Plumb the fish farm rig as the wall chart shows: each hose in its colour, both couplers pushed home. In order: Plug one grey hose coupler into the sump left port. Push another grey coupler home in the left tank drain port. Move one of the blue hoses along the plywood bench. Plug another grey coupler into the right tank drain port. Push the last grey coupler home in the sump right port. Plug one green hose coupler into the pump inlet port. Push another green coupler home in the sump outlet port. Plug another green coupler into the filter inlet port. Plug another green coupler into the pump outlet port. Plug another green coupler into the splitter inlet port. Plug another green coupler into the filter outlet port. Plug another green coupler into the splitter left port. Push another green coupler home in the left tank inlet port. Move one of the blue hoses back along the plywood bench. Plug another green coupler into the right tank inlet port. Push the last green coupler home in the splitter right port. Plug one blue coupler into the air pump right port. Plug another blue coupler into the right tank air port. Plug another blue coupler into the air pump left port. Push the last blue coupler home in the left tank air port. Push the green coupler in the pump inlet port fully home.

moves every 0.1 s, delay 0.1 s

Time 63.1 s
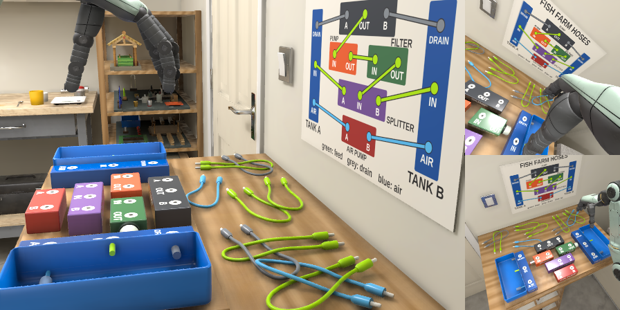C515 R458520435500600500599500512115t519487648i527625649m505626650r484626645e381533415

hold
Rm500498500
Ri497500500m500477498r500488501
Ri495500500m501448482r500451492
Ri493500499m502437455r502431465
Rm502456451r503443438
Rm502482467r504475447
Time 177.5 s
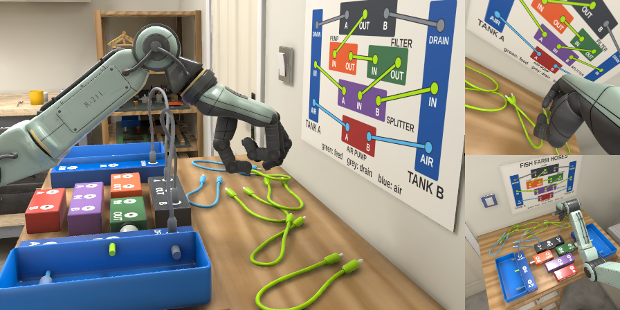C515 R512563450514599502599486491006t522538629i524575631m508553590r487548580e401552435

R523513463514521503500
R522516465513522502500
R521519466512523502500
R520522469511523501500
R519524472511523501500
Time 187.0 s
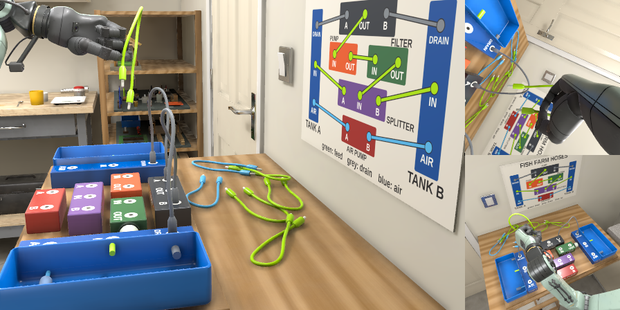C515 R445516506582527449551506586000t523547629i525564632m508554576r486552567e360563464

hold
hold
hold
hold
hold
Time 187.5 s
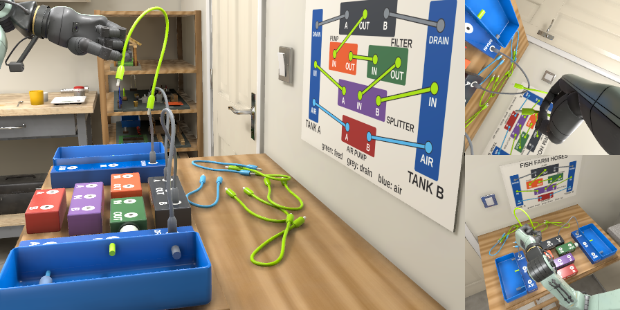C515 R445516506582527449551506586000t523547629i525564632m508554576r486552567e360563464

hold
hold
hold
hold
hold
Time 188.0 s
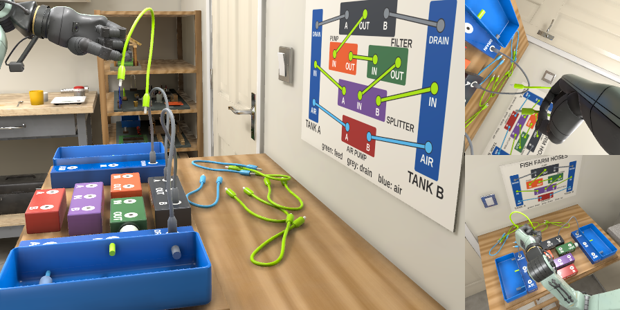C515 R445516506582527449551506586000t523547629i525564632m508554576r486552567e360563464

hold
hold
hold
hold
hold
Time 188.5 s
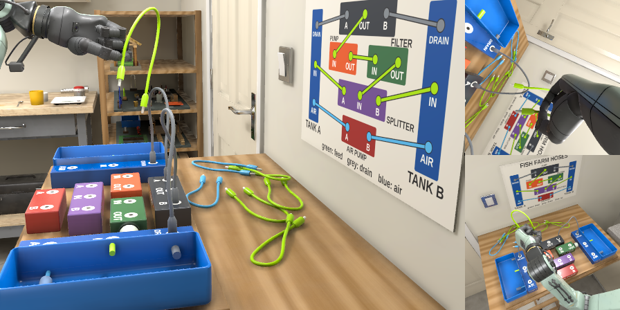C515 R445516506582527449551506586000t523547629i525564632m508554576r486552567e360563464

hold
hold
hold
hold
hold
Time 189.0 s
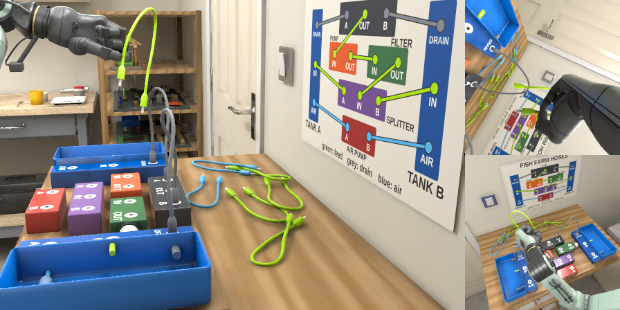C515 R445516506582527449551506586000t523547629i525564632m508554576r486552567e360563464

R500500500500498501500
R499500501500495503500
R497500502500491504500
R497500502500489504500
R497500502500487505500
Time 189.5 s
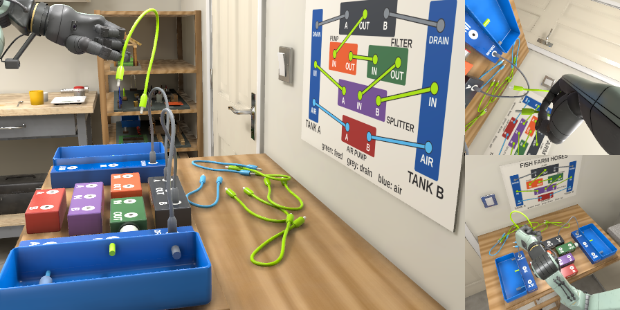C515 R444516507586531459540509591000t523547629i525564632m508554576r486552567e361563463

R497500502500486506500
R499500503500486506500
R500501504500485506500
R500502504501485505500
R501502504501485505500
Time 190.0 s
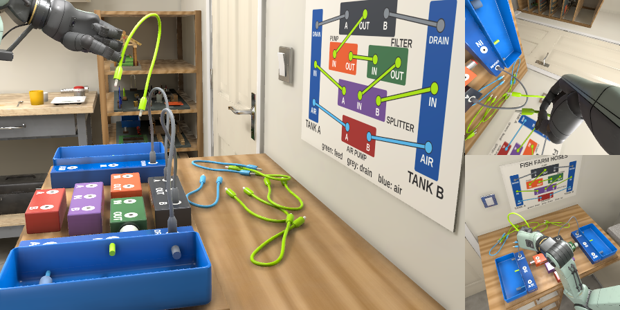C515 R444517510590540482515512598000t523547629i525564633m508554576r486552567e366563461

R502502504500485505500
R503502503501485504500
R504503501502484504500
R504503499502484503500
R503502498503485502500
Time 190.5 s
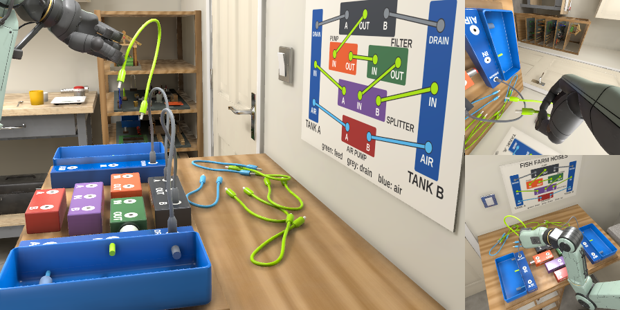C515 R445519513587547512481510598000t523548629i525564633m508554576r486552567e374562454

R501502496503485502500
R500502495503484502500
R500503495504484502500
R501503495504485501500
R501503495504485501500
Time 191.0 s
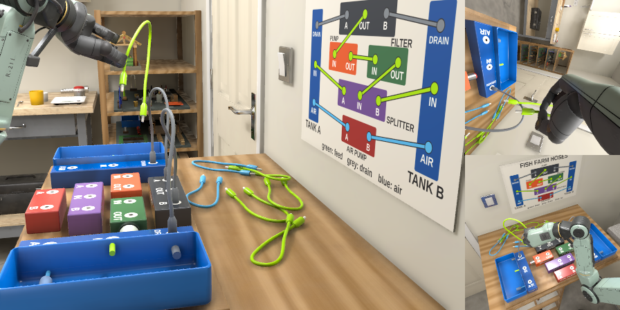C515 R444520511578547540453503588000t523548629i525564633m508554576r486552567e378563445

R500503495504485502500
R501503495504485502500
R501504495505485501500
R501504495505485501500
R501503495504485501500
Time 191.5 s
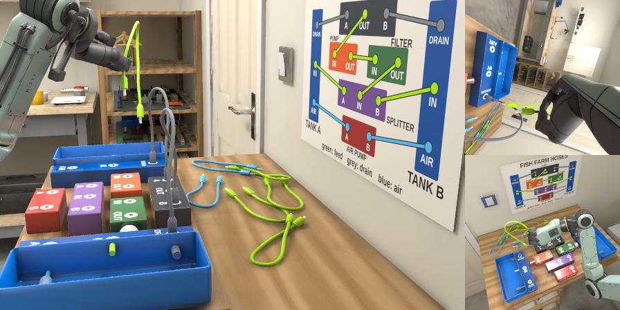C515 R444522510562544565429494571000t523548629i525564633m508554576r486552567e382562439

R501503495504485501500
R501503496505485501500
R501505497505486501500
R501516498504490501500
R501529499502493501500
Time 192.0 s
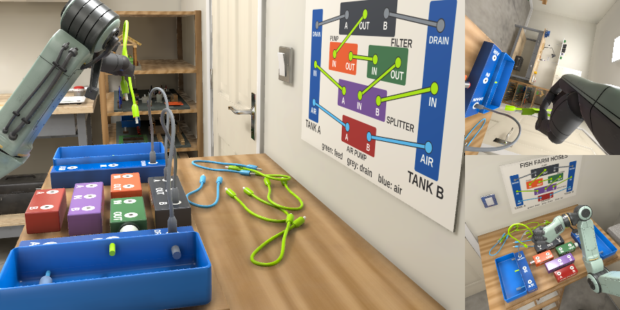C515 R443526508541538583414487549000t523548629i525564633m508554576r486552567e385561436

R501539500
R500545500
R499543500
R500538500
R500533500
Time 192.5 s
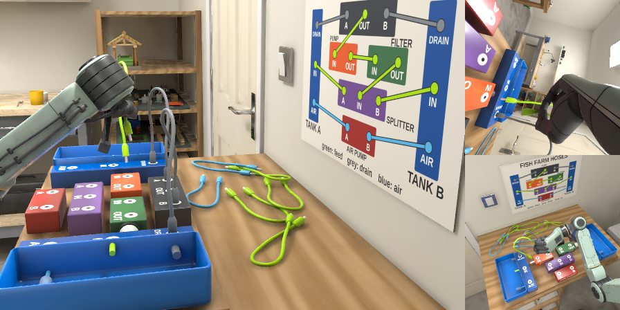C515 R443548508539538584412487546000t523548629i525564633m508554576r486552567e375566434

R500529500
R500523500
R500518500
R500510500
hold
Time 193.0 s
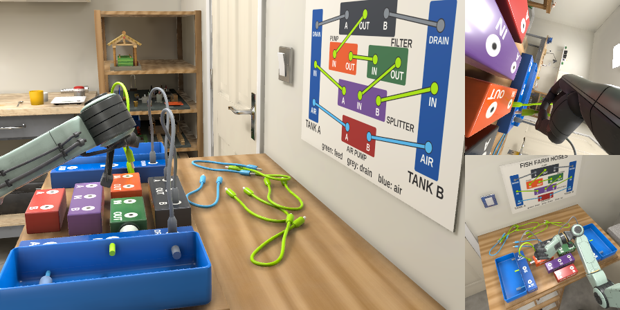C515 R443560508539538584412487546000t523548629i525564633m508554576r486552567e370567433

hold
hold
hold
hold
hold
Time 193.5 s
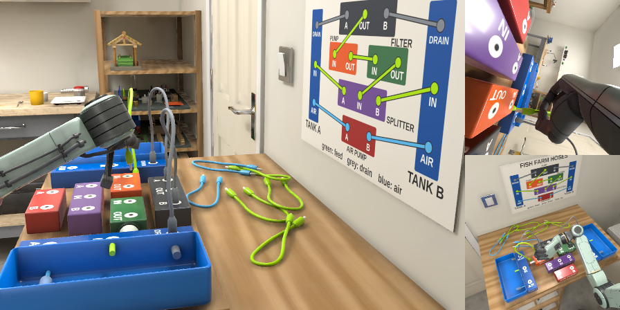C515 R443560508539538584412487546000t523548629i525564633m508554576r486552567e370567433

hold
hold
hold
hold
hold
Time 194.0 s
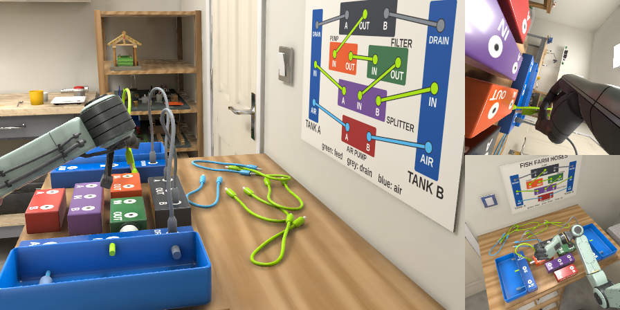C515 R443560508539538584412487546000t523548629i525564633m508554576r486552567e370567433

hold
hold
hold
hold
R499501500501501502500
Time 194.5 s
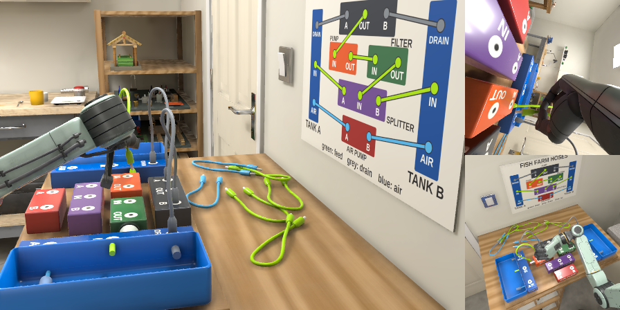C515 R443560508539538584412487546000t523548629i525564633m508554576r486552567e370567433

R499502501502502504500
R499503501502502504500
R499503501502502504500
R499503501503502505500
R499502502503502504500
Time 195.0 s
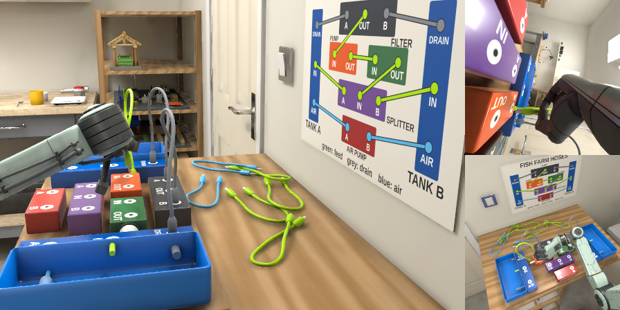C515 R443562509539538584416478549000t523548629i525564633m508554576r486552567e368568433

R499502502502502504500
R498502501502502504500
hold
R500501500
hold
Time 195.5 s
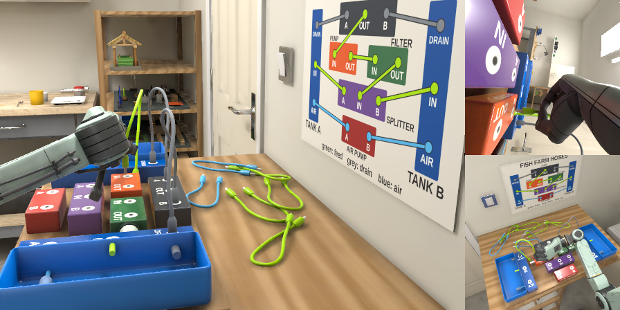C515 R442562510539537584418472550000t523548629i525564633m508554576r486552567e366568433

hold
hold
hold
hold
hold
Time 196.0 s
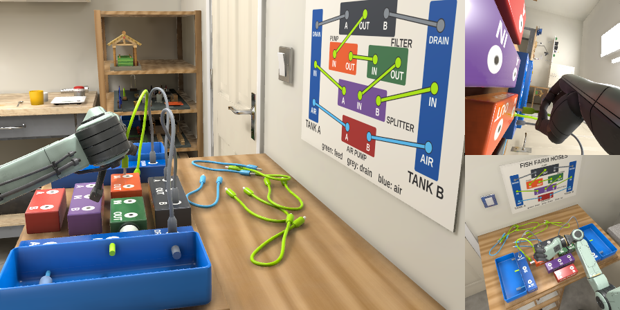C515 R442563510539537584418472550000t523548629i525564633m508554576r486552567e366568433

hold
hold
hold
hold
hold
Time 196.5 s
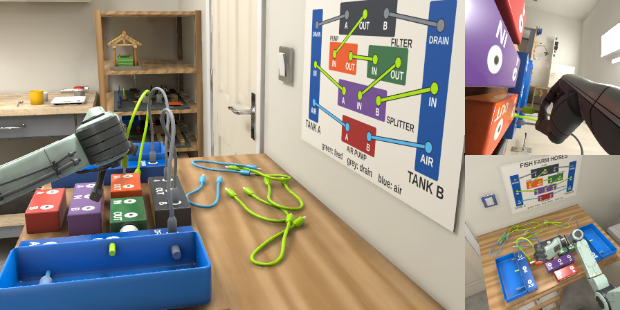C515 R442563510539537584418472550000t523548629i525564633m508554576r486552567e366568433

hold
R503501502499500501500
R505501504
R504501503
hold
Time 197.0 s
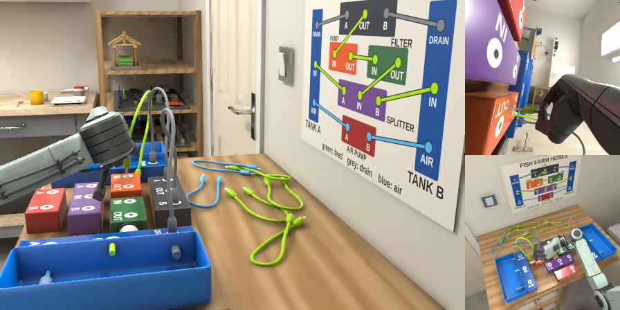C515 R444563511539539584418472551000t523548629i525564633m508554576r486552567e368568433

hold
hold
R500503500
R500505500501500499500
R500504499500500499500
